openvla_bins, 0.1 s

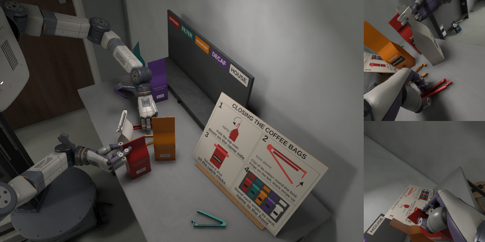R -186 95 933, 86 -41 30, 50 62 -60, 1, tips 15 31 124, 17 51 125, 6 43 69, -10 41 61, -21 40 55. L -162 17 1215, -1 71 71, -26 -68 68, 15, tips 15 -29 125, 23 -60 125, 6 -60 126, -10 -40 60, -21 -39 54. Base. Camera 891, 1 -71 -71

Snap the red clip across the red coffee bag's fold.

128 128 128 128 128 128 0 129 129 127 128 127 128 128 128 128 128 128 128 128 128 128 128 128 128 128 128 128 2 128 128 128 128 128 128 128 128 128 128 128 128 128 128 128 128 128 128
